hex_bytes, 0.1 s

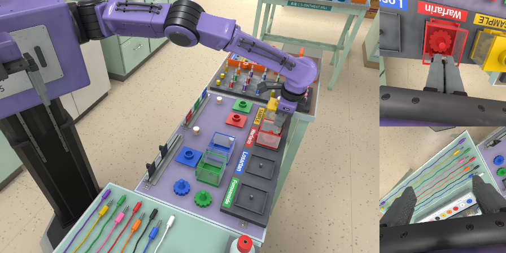R -315 294 368, 0 100 0, 76 0 65, 94. L 297 576 657, -2 99 16, 41 -14 90, 7. Base. Camera 704, 0 68 74, 100 0 0

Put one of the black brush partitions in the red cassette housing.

8008008008008008000007FC7F4811800800800FEC800800800
